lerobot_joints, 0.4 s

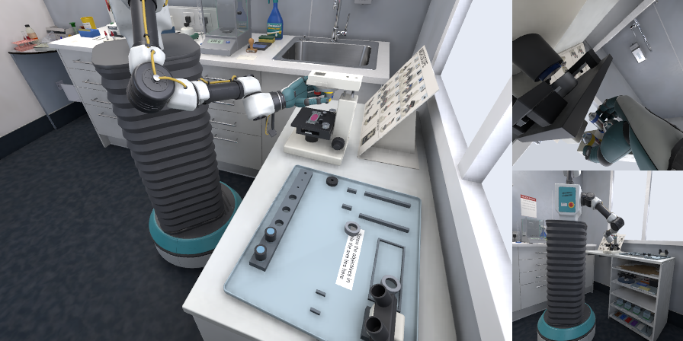R joints -27 48 112 95 34 -151, 432 -479 1027, 65 -72 22, 74 67 -1, 57, tips 17 12 124, 22 84 125, 5 84 125, -12 93 122, -28 104 103. Torso joints 448. Base. Camera -76 -1100 1382, 30 70 -65, 91 -41 -3
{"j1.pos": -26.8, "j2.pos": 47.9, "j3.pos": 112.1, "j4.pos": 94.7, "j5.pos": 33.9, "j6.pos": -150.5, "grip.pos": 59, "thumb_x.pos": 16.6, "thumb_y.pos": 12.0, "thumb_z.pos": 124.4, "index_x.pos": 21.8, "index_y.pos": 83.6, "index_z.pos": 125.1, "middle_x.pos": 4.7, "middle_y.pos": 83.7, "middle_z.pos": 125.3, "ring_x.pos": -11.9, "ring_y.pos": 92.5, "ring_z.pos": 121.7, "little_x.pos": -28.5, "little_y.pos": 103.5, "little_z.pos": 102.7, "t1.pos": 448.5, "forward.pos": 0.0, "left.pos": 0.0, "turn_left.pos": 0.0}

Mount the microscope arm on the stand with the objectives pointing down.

{"j1.pos": -25.6, "j2.pos": 44.4, "j3.pos": 109.7, "j4.pos": 89.6, "j5.pos": 31.7, "j6.pos": -147.7, "grip.pos": 44, "thumb_x.pos": 13.7, "thumb_y.pos": 37.1, "thumb_z.pos": 119.6, "index_x.pos": 20.5, "index_y.pos": 68.8, "index_z.pos": 123.5, "middle_x.pos": 3.8, "middle_y.pos": 75.5, "middle_z.pos": 124.3, "ring_x.pos": -11.4, "ring_y.pos": 89.7, "ring_z.pos": 121.9, "little_x.pos": -27.8, "little_y.pos": 103.7, "little_z.pos": 102.7, "t1.pos": 448.6, "forward.pos": 0.0, "left.pos": 0.0, "turn_left.pos": 0.0}
